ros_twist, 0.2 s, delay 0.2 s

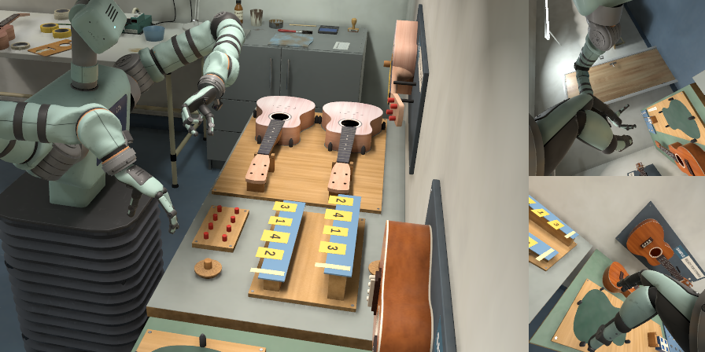R 381 -435 287, 0 0 -100, 97 -25 0, 81, tips 13 -10 103, 18 89 104, 3 90 105. L 396 -147 341, 48 -72 -50, 77 62 -15, 13, tips 13 -22 105, 13 -57 105, 5 -37 63. Base. Camera 779 -1355 934, -17 86 -49, 98 20 2

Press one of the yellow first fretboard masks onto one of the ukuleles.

right_twist: {linear: {x: 0.000, y: 0.000, z: 0.000}, angular: {x: 0.00, y: 0.00, z: 0.00}}
right_gripper: {position: 0.081}
right_thumb: {thumb_x: 0.000, thumb_y: 0.000, thumb_z: 0.000}
right_index: {index_x: 0.000, index_y: 0.000, index_z: 0.000}
right_middle: {middle_x: 0.000, middle_y: 0.000, middle_z: 0.000}
left_twist: {linear: {x: 0.057, y: 0.135, z: -0.175}, angular: {x: 1.32, y: -0.76, z: -0.38}}
left_gripper: {position: 0.013}
left_thumb: {thumb_x: 0.000, thumb_y: 0.000, thumb_z: 0.000}
left_index: {index_x: 0.000, index_y: 0.000, index_z: 0.000}
left_middle: {middle_x: 0.000, middle_y: 0.000, middle_z: 0.000}
cmd_vel: {linear: {x: 0.000, y: 0.000}, angular: {z: 0.00}}
